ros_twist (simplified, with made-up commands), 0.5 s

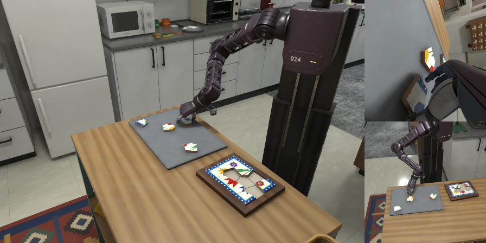R 225 -438 27, -29 -38 -88, 80 -61 0, 43, tips 13 1 104, 12 78 105, 6 36 62, -8 34 55, -18 33 50. Base. Camera 1174 198 683, -71 -49 -50, -56 83 -2

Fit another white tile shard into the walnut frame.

twist: {linear: {x: 0.000, y: -0.002, z: -0.008}, angular: {x: 0.00, y: 0.00, z: 0.00}}
gripper: {position: 0.018}
thumb: {thumb_x: -0.002, thumb_y: 0.015, thumb_z: 0.000}
index: {index_x: 0.002, index_y: -0.018, index_z: 0.000}
middle: {middle_x: 0.000, middle_y: 0.000, middle_z: 0.000}
ring: {ring_x: 0.000, ring_y: 0.000, ring_z: 0.000}
little: {little_x: 0.000, little_y: 0.000, little_z: 0.000}
cmd_vel: {linear: {x: 0.000, y: 0.000}, angular: {z: 0.000}}
